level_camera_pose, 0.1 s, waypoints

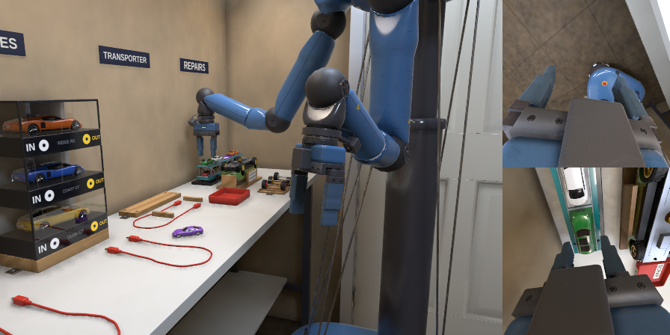R -181 235 1549, -1 100 0, 94 1 -33, 46. L 107 212 671, -12 98 -13, -41 7 91, 94. Base. Camera 356, 0 19 98, 100 1 0
R455559637499600500594501467046 L527553418488598487459507591094 B500500500

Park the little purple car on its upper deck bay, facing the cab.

R455557633500600500593500464046 L527553418488599487459507591094 B501501500
